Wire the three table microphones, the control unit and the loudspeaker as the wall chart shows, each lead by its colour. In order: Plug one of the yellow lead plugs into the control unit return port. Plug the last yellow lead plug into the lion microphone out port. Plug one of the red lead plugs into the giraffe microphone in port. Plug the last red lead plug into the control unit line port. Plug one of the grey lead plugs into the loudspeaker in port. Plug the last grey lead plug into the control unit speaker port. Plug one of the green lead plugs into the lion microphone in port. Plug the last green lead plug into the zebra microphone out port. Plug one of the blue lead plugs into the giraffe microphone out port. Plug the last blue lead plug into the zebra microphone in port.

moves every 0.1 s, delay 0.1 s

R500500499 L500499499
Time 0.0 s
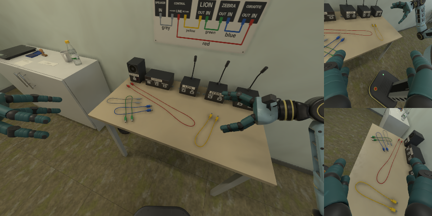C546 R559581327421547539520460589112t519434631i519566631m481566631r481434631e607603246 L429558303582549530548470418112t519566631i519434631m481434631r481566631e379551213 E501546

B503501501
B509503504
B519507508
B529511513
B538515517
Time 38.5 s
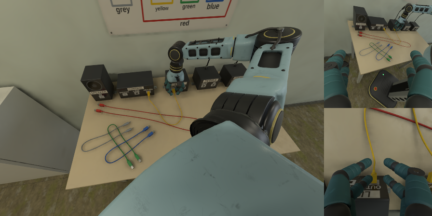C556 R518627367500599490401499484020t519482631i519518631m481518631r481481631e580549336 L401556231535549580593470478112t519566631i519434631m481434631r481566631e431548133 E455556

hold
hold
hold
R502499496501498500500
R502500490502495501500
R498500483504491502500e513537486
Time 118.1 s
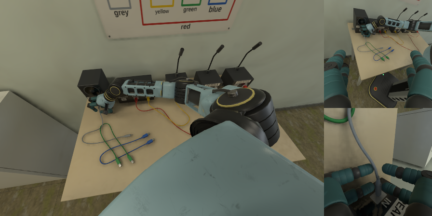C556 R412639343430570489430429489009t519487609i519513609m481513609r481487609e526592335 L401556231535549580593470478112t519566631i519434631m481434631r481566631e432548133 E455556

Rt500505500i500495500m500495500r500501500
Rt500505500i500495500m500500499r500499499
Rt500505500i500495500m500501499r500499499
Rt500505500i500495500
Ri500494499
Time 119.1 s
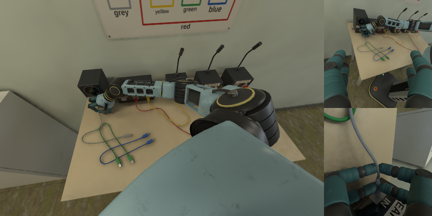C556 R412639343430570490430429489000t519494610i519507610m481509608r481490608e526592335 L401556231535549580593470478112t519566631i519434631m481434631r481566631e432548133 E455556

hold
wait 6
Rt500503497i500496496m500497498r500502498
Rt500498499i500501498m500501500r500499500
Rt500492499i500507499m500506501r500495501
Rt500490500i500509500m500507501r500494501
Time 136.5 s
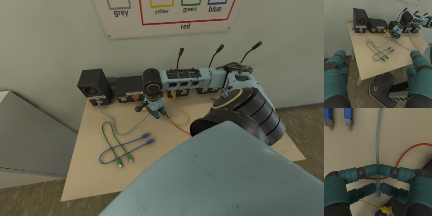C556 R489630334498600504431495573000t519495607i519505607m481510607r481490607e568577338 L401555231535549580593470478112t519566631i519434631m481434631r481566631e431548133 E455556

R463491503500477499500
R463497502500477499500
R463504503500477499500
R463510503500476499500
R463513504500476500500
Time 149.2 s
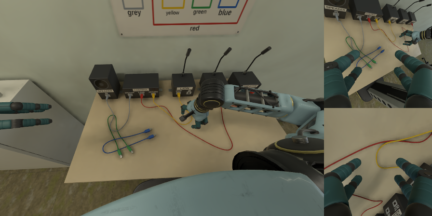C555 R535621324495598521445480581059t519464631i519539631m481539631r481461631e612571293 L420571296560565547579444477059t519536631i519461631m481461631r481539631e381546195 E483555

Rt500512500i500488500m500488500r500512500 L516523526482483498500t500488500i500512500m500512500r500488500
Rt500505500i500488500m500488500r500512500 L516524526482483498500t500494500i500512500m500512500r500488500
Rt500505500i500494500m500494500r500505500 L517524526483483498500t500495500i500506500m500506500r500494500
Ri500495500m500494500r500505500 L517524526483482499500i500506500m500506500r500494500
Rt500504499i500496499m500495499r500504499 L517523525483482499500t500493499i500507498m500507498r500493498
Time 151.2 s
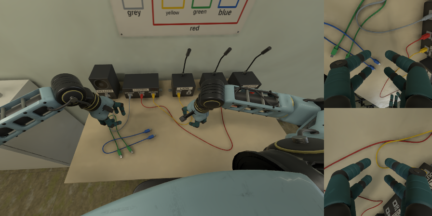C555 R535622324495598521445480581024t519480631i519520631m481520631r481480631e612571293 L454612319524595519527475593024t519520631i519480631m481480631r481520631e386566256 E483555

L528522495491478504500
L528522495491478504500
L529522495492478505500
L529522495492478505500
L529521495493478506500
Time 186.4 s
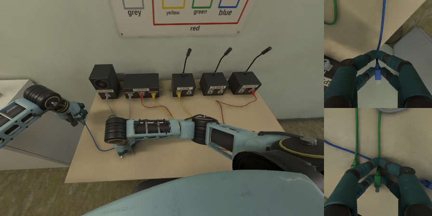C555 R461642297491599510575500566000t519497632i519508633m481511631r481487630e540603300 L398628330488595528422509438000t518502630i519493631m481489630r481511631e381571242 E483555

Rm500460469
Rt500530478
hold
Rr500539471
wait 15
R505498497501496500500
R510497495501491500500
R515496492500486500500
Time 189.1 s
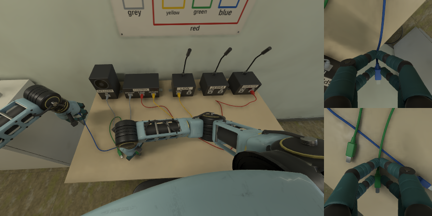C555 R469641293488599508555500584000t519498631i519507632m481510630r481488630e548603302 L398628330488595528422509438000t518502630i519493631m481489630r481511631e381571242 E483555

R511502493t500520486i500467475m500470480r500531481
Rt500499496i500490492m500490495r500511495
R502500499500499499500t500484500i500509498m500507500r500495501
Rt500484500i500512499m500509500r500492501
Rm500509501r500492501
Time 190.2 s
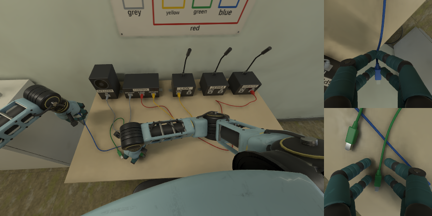C555 R472641291488599507545500589023t519480631i519519631m481520631r481480631e552602303 L398628330488595528422509438000t518502630i519493631m481489630r481511631e381571242 E483555

R502486505487499501500
R502489509482499501500
R502492510480499501500
R502494509480499502500
R502494508482499502500
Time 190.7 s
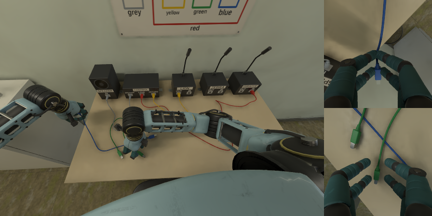C555 R472636293487598488544516588024t519479631i519520631m481520631r481480631e553602304 L398628330488595528422509438000t518502630i519493631m481489630r481511631e381571242 E483555

R502496505488499501500
hold
hold
hold
R503504500500503500500t500504500i500496500m500495499r500505500
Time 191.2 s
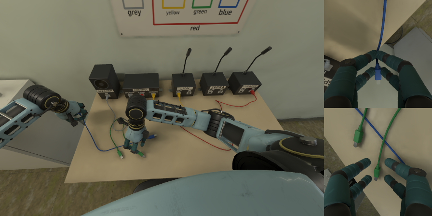C555 R472634295486595472543531585024t519479631i519520631m481520631r481480631e554602304 L398628330488595528422509438000t518502630i519493631m481489630r481511631e381571242 E483555

R504507501500507500500
R505511502500509500500t500504500
R504511502500510500500i500496499m500495499r500504499
R503511501t500508497i500487495m500486495r500513495
R502509500t500503499i500496499m500496499r500505499
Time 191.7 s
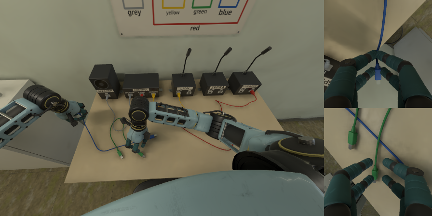C555 R473637295484595473550531581016t519484631i519516631m481515631r481484631e556603303 L398628330488595528422509438000t518502630i519493631m481489630r481511631e381571242 E483555

R501507500t500507497i500490496m500491496r500510496
R501505499t500497502i500506503m500507503r500493503
R500503497
R498502495500500501500i500508503m500508503
R497502493t500498501
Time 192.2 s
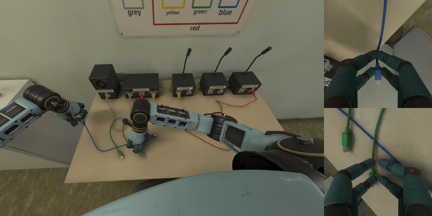C555 R474640296483595474553531579008t519487630i519511630m481511630r481489629e557604302 L398628330488595528422509438000t518502630i519493631m481489630r481511631e381571242 E483555

R496502492r500496501e497499500
R496502491502501499500r500495502
R495502492503501498500
R496501492505500497500
R496502493507500496500
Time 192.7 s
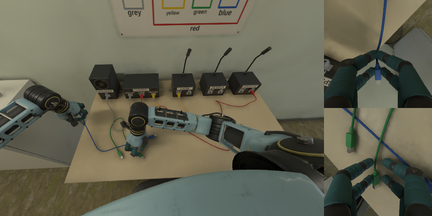C555 R471641292484596475553530579014t519485631i519515631m481515631r481483632e555604302 L398628330488595528422509438000t518502630i519493631m481489630r481511631e381571242 E483555

R497501494509500495500
R497501494511500493500r500501500
R498501494511500493500r500502499
R498502495512500492500
R499502496511500493500r500502499
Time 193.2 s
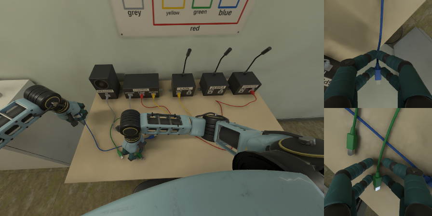C555 R470642290492599489555514582014t519485631i519515631m481516631r481483632e548603302 L398628330488595528422509438000t518502630i519493631m481489630r481511631e381571242 E483555

R499501497510500494500r500502499
R500500497506500496500
Rm500499500
Rr500501500
Rt500505500i500495500m500495500r500505500
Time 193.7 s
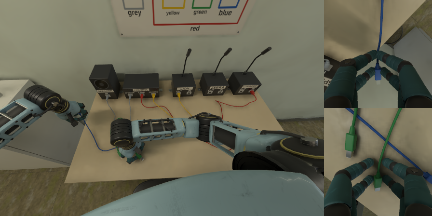C555 R470643290500600499556501583014t519485631i519515631m481516631r481484631e544602302 L398628330488595528422509438000t518502630i519493631m481489630r481511631e381571242 E483555

Rm500495500
Rt500505500m500499500r500500499
R501500500t500505500i500495500r500499500
Rt500505500i500495500m500501499
Rt500505500i500495500
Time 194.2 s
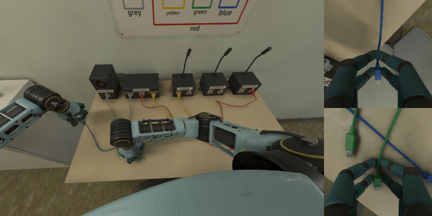C555 R470643290500600499556501583004t519491631i519511631m481515632r481484631e544602302 L398628330488595528422509438000t518502630i519493631m481489630r481511631e381571242 E483555

Rt500506500i500494500
Rt500507499i500493499
Rt500509496i500488495m500490497r500511496
Rt500521488i500470482m500472486r500529485
Rt500530479i500458467m500460473r500541472
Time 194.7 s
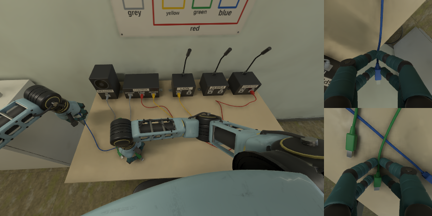C555 R470643290499600499556501583001t519493633i519510633m481513631r481486631e544602302 L398628331488595528422509438000t518502630i519493631m481489630r481511631e381571242 E483555

Rt500533476i500456462m500459469r500542468
R501500499i500456463r500542469
R501499499t500532477r500541469
R501496499
R501491499
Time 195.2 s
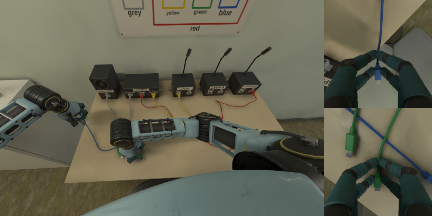C555 R470643290499600499556501583000t519493632i519509632m481512630r481488631e544602302 L398628330488595528422509438000t518502630i519493631m481489630r481511631e381571242 E483555

R501485500e496491509
R501480500e495485515
R501477500e495481518
R501482499e496486513
R501490499
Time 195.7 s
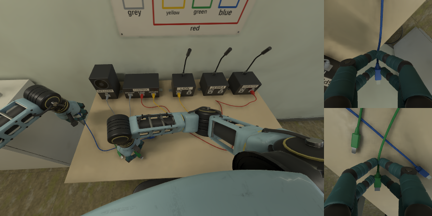C555 R470635290499600499556501583000t519493632i519509632m481512630r481488631e543598306 L398628330488595528422509438000t518502630i519493631m481489630r481511631e381571242 E483555

hold
hold
hold
R504499505501496501500e505492508
R508498511503491502500e510485515
R514496518505485502500e518482518
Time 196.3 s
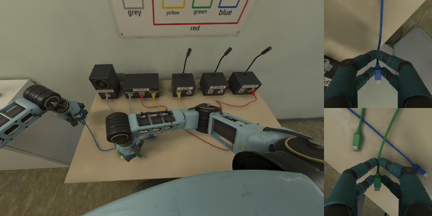C555 R470634290499600500554501584000t519493632i519509632m481512630r481488631e543596308 L398628330488595528422509438000t518502630i519493631m481489630r481511631e381571242 E483555

R518495523505482503500e523484516
R520495526506479503500e527485514
R521495527507478503500
R521495527507478502500
R521495527508478502500
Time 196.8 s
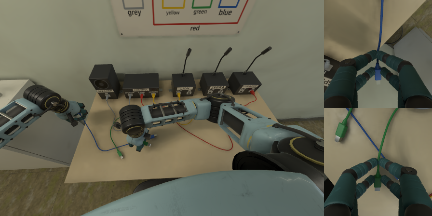C555 R477632301494600507528495596000t519493632i519509632m481512630r481488631e553589314 L398628330488595528422509438000t518502630i519493631m481489630r481511631e381571242 E483555

R521495527508478501500
R521495527508478501500
R522495528508479500500
R522496528509479500500
R522496528509479500500
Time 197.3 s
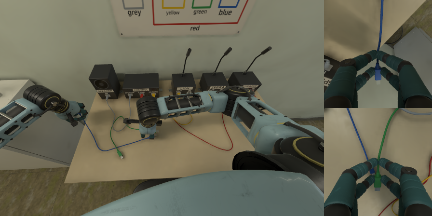C555 R486630314488598517494482598000t519493632i519509632m481512630r481488631e568582318 L398628330488595528422509438000t518502630i519493631m481489630r481511631e381571242 E483555

R522497527509478499500
R523496527509479499500
R523496527509479499500
R524497526508479498500
R526499525507479496500
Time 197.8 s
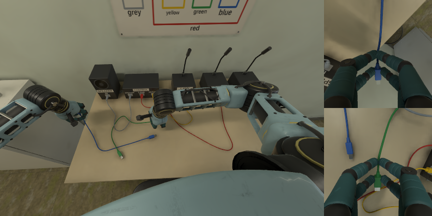C555 R494629325482596524467471590000t519493632i519509632m481512630r481488631e579577317 L398628330488595528422509438000t518502630i519493631m481489630r481511631e381571242 E483555

R528500522504479494500
R530501519501479493500
R532502518499479492500
R533502518498478492500
R533503518497478492500
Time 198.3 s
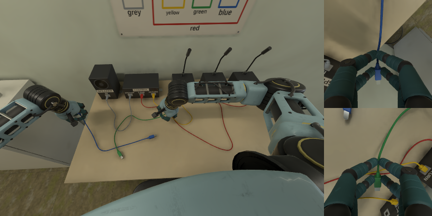C555 R506629334483596522438473574000t519493632i519509632m481512630r481488631e590571314 L398628330488595528422509438000t518502630i519493631m481489630r481511631e381571242 E483555

R533502517496478492500
R533502518496478492500
R533502518496478493500
R533502518497478494500
R533502518496478494500
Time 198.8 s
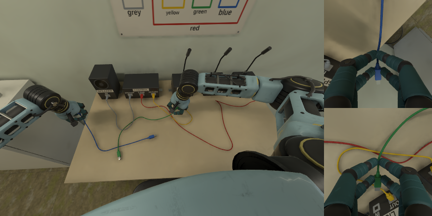C555 R520630342488599512415484550000t519493632i519509632m481512630r481488631e598567310 L398628330488595528422509438000t518502630i519493631m481489630r481511631e381571242 E483555

R534501519496478494500
R533501519496478495500
R534501519496477495500
R533501519496477496500
R531503521496477496500
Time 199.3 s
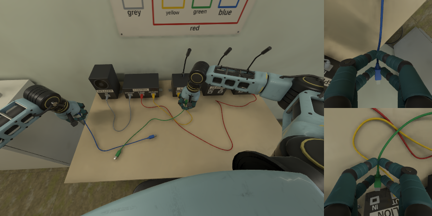C555 R534631350493600503402493521000t519493632i519508632m481512630r481488631e601564307 L398628330488595528422509438000t518502630i519493631m481489630r481511631e381571242 E483555

R526506523496478497500
R518509522497481498500
R510510520499485499500
R505507513500491499500
R502503506
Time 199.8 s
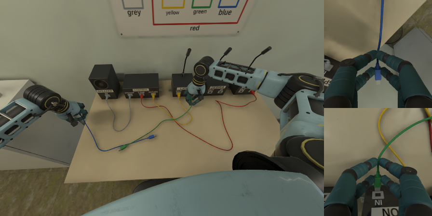C555 R543634359496600496400496493000t519493632i519508632m481512630r481488631e600565309 L398628330488595528422508438000t518502630i519493631m481489630r481511631e381571242 E483555

hold
R500500499501499500500
hold
R500500499
hold
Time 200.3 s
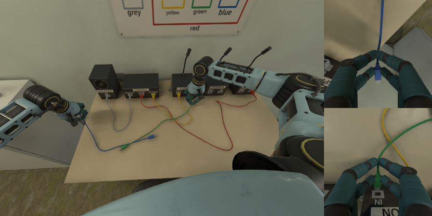C555 R544635360497600497401497490000t519493632i519508632m481512630r481488631e599565309 L398628330488595528422508438000t518502630i519493631m481489630r481511631e381571242 E483555

hold
hold
R500499501500500501500
R500499504501500502500
R500500505501501503500
R500500506
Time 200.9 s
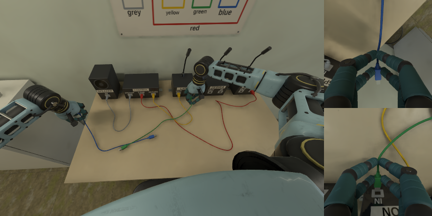C555 R543635361496600497401495490000t519493632i519508632m481512630r481488631e599565309 L398628330488595528422508438000t518502630i519493631m481489630r481511631e381571242 E483555

R500500506
R499499506501500501500
R499499506
R500500506
R500500506e494499505
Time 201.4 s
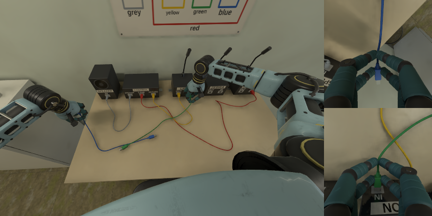C555 R543635364493600498401493491000t519493632i519508632m481512630r481488631e598566310 L398628330488595528422508438000t518502630i519493631m481489630r481511631e381571242 E483555

R500499507e494498505
R500499508e494498505
R500500508 L500500500
R500499509
R500499510
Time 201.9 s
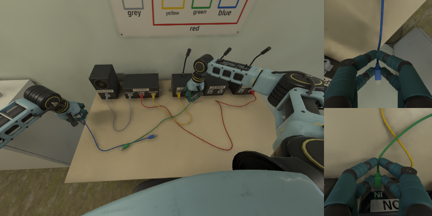C555 R543635366494600497401493490000t519493632i519508632m481512630r481488631e596565312 L398628331488595528422509438000t518502630i519493631m481489630r481511631e381571243 E483555

hold
R500500507
hold
hold
hold
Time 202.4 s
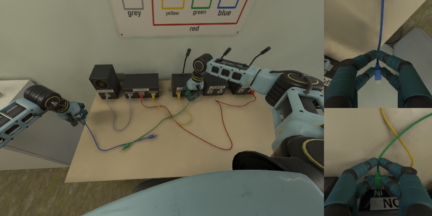C555 R543635368494600497401493491000t519493632i519508632m481512630r481488631e595566313 L398628331488595528422509438000t518502630i519493631m481489630r481511631e381571243 E483555

R501499501 L499501505
R501499498500500500500t499531478i500458465m500460470 L497501510501499500500
R501500497t499523485i500467476m500468480r500532480 L494502517
Rt499504495i500489492m500488494r500513494 L492502521
Rt499491499i500507499m500504500r500497500 L491502523501498500500
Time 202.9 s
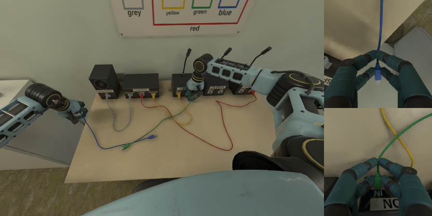C555 R543635367494600497401493491000t519493632i519508632m481512630r481487631e596565312 L397629334488595529423509437000t518502630i519493631m481489630r481511631e382572244 E483555

Rt499489500i500510500m500506501r500494501 L491501524502498500500
Rt499488501i500512501m500507501 L492501521
Rt500494500i500508501r500495500 L494500516502499501500
Rt500499500i500503500m500502500r500498500 L496500509
R500497498t500499500i500502500m500502500r500498500
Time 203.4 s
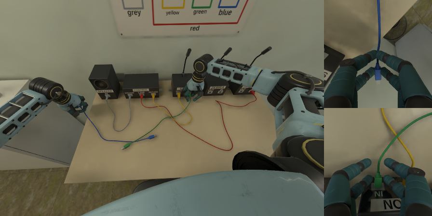C555 R543636366494600497401493491022t518481631i519519631m481519631r481481631e596565311 L393629343487595530424510436000t518502630i519493631m481489630r481511631e385573251 E483555

R499489495501499500500i500501500m500501500
R498479490501498500500
R492476484503493501500
R485479478504488502500
R478487475506483502500
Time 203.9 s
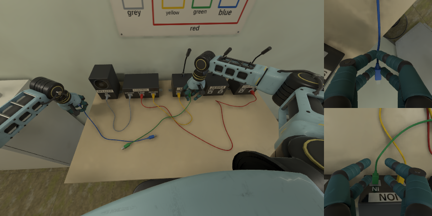C555 R541630363493600499401493486024t518480631i519520631m481520631r481480631e598563310 L393629344487594530424510436000t518502630i519493631m481489630r481511631e386573252 E483555

R473493473508480502500
R471498473509478502500
R471499473509477502500
R471499473509477502500
R471499473509478502500
